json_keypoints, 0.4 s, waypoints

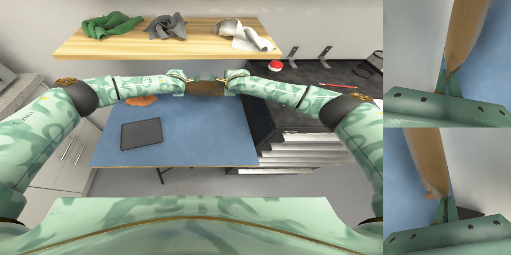R 677 -173 934, 76 1 -65, 65 0 76, 5. L 675 61 933, 76 0 -65, -65 0 -76, 6. Base. Head 0 58. Camera 128 0 1381, 53 0 -85, 0 -100 0
{"right": {"points": [585.7, -173.4, 1011.9, 668.8, -172.7, 924.4, 685.1, -172.7, 943.4]}, "left": {"points": [583.7, 60.4, 1011.2, 666.3, 60.7, 923.2, 683.5, 60.7, 943.3]}, "base": [0.0, 0.0, 0.000], "head": [-0.001, 1.013]}

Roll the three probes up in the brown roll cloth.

{"right": {"points": [620.6, -174.1, 1007.5, 706.0, -172.7, 922.2, 722.8, -172.8, 943.4]}, "left": {"points": [618.9, 61.5, 1006.0, 704.4, 61.3, 920.8, 720.9, 61.3, 941.5]}, "base": [-0.1, 0.0, 0.000]}
